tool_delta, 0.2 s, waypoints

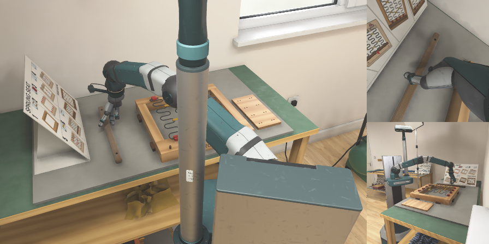R -284 780 1006, 1 84 -54, -14 53 84, 0, tips 67 30 114, 19 38 112, 5 40 64. Base. Camera 830, -1 61 79, 100 1 0

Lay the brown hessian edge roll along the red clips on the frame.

R498511517t501497500i501500501m500500500 B500500500
